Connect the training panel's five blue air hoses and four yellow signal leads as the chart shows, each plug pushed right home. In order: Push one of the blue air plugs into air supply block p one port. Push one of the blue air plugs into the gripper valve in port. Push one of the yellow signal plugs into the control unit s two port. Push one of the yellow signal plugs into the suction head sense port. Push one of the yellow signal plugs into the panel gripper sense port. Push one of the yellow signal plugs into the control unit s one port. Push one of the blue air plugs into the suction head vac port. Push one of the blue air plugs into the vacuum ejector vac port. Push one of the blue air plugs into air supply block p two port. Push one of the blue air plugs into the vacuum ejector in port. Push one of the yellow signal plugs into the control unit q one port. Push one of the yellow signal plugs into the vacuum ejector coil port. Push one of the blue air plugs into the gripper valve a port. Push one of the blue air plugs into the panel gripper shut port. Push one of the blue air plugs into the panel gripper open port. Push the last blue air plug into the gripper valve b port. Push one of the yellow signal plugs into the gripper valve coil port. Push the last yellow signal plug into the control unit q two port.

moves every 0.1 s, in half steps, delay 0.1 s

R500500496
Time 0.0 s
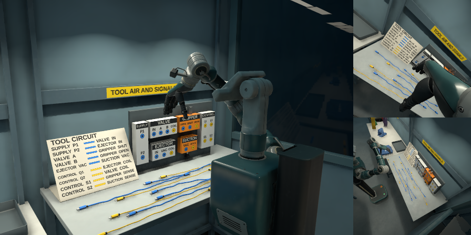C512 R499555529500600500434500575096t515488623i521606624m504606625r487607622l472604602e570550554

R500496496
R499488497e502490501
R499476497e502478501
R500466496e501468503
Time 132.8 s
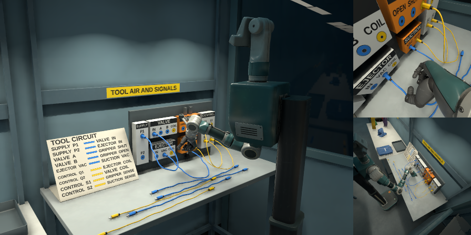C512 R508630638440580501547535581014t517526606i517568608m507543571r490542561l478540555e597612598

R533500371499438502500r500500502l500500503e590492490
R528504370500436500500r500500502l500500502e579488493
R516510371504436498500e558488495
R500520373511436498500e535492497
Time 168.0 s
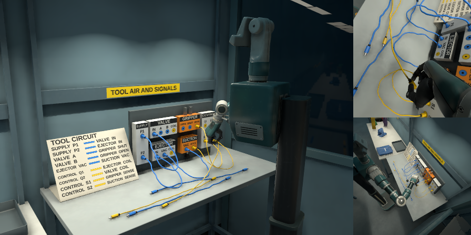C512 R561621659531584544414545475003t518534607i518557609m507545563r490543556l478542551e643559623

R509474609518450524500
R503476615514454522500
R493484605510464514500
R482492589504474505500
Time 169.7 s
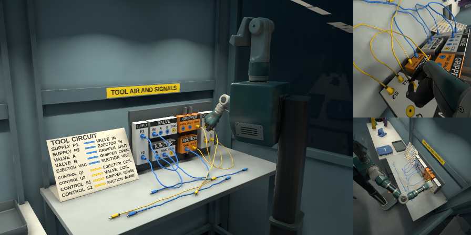C512 R557614701489579561426534442003t518534607i518557609m507545563r490543556l478542551e631568627

hold
hold
hold
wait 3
R496494499497498498500
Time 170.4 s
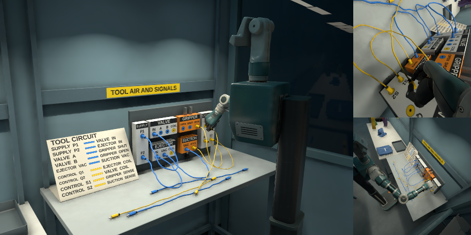C512 R557613701489579561426534442003t519534607i518557609m507545563r490543556l478542551e631567627

R491488503495496497500
R488486507495494497500
R489486505496496495500
R491488503498498496500
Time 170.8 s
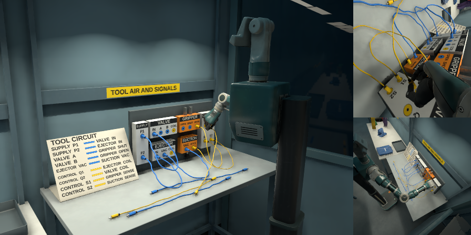C512 R555612702488581558428534439003t519534607i518557609m507545563r490543556l478542551e627568628

R492492504
R495496504
R496498502t501521486
R496494499506496506500
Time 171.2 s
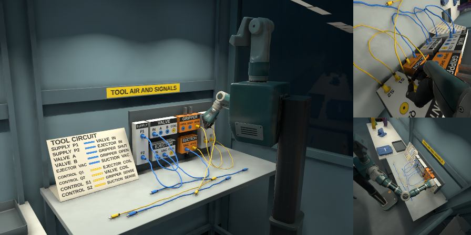C512 R553611704489582557430534438003t519534607i518557609m507545563r490543556l478542551e622568629

R496492499512494511500
R498494499511496509500
hold
hold
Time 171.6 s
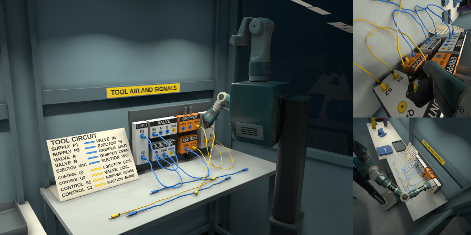C512 R553610704484578561430534438003t519534607i518557609m507545563r490543556l478542551e625569628

hold
R498496499514492512500
R497496501524488521500
R498496503521490519500
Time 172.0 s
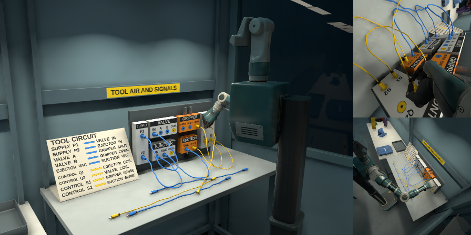C512 R552610704480575563430534437003t519534607i518557609m507545563r490543556l478542551e627569628

R493492510512494510500
R487492513
R486494514503500502500t499521486
R490498512
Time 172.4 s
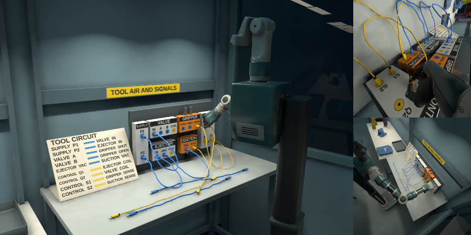C512 R551609706470566569430534437003t520534607i518558609m507545563r490543556l478542551e630571626

hold
hold
R493496507
R499496502
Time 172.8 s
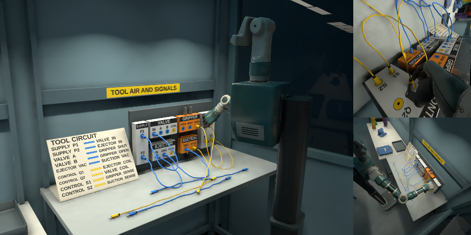C512 R551609706470566569430534437003t520534607i518558608m507545563r490543556l478542551e629571626

R506498492
R508498488
R506498487
hold
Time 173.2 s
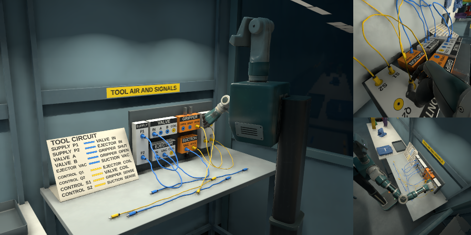C512 R551610706470565570430534438003t519534607i518557609m507545563r490543556l478542551e631570626

hold
hold
R501498491t499511493i502489493
Rt501500500i500499500
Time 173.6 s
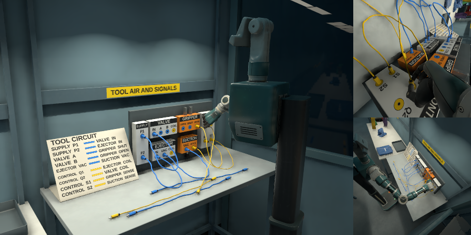C512 R551610706470565570430534438002t518534607i518558609m507545563r490543556l478542551e631570625

R502498494t500499500i500501500
R503496492t501498500i500502500
R511482483t501498500i500502499
R520468473497502501500t501497499i500503499
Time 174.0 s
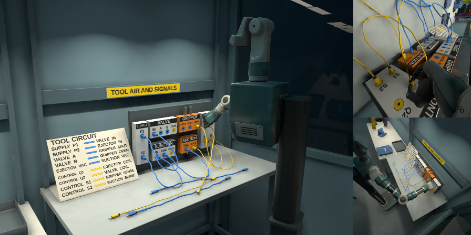C512 R552609705470565569430534438005t518532607i518559610m507545563r490543556l478542551e632570625

R523468455493506503500t499493500i499509499m500499504r500500503l500499503
R520476441487510506500t499495500i499507499m500499506r500499504e555448486
R515482433484512506500m500500506r500497505l501498506e553454482
R503498423487514513500m500500506r500498505e542518465
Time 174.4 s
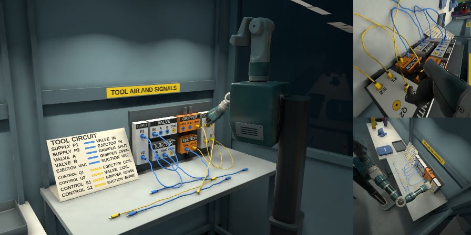C512 R556604697472568567427529439014t518526607i517567608m507544567r490542559l478541553e642562623

R492522413490514519500m500499505r500500504l500500503e538570446
R490536407492518523500r500501503l500500502e540582433
R485544396498522528500m500500502r500500502l500500502e541586417
R481552384502524530500e536594399
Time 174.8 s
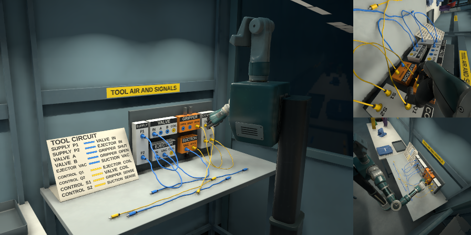C512 R554607679470570564418514445015t518526607i517568608m507543573r490541564l478540558e651570613

R478554377501526527500r500499501e524596388
R474554377495528523500e506594389
R474554380480530516500r500500501
R475552385466530508500
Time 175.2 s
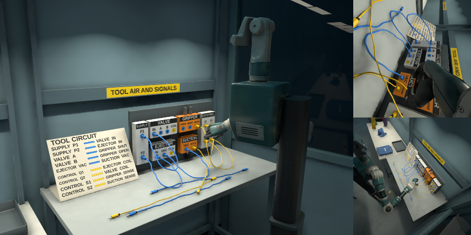C512 R550619655470565570407497463015t518526607i517568608m507544574r490540566l478539559e656590590

R476548398453526505500
R478546406446520502500
R482542419441516499500
R485538425441514499500e473524480
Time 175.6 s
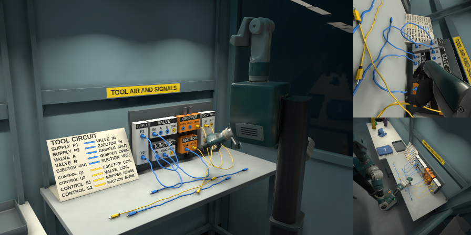C512 R546630632478583551403484485015t518526607i517568608m507544574r490540566l478539559e649606572

R484538430440512501500e474520481
R483538431440510504500e478518483
R481538430439510505500
R480540429441512506500
